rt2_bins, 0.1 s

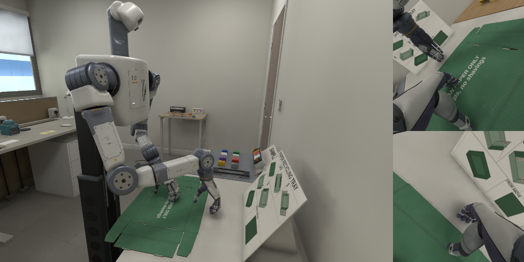R 436 -30 37, -43 -7 -90, 89 15 -44, 66, tips 15 6 124, 21 88 125, 4 88 125, -12 88 122, -27 89 109. L 231 19 17, 0 0 -100, -94 35 0, 96, tips 15 12 123, 21 -105 124, 4 -106 125, -13 -107 122, -28 -104 102. Base. Camera 558 -808 588, -20 94 -26, 98 21 3

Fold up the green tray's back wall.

0 128 129 128 129 129 128 109 128 129 128 128 127 128 128 127 128 128 128 128 128 127 128 128 128 128 128 118 129 0 128 128 128 128 128 128 128 128 128 128 128 128 128 128 128 128 128 128
